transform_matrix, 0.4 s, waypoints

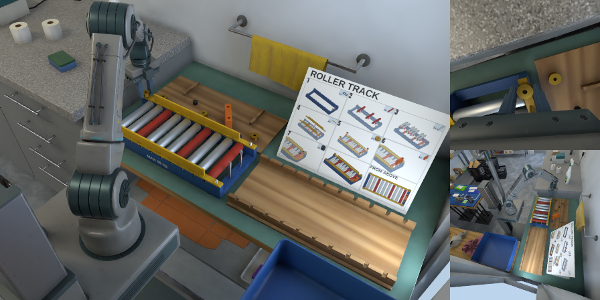R 541 324 79, 0 1 -100, 98 -20 0, 29. Base. Camera -247 -539 912, 59 39 -70, 56 -83 1
matrix: 0.198 0.980 -0.001 0.541 0.980 -0.198 0.012 0.324 0.011 -0.003 -1.000 0.079; gripper: 0.029
base: 0.000 0.000 0.000

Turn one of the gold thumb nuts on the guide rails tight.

matrix: 0.919 0.395 0.007 0.541 0.395 -0.919 0.006 0.324 0.008 -0.003 -1.000 0.079; gripper: 0.000
base: 0.000 0.000 -0.001
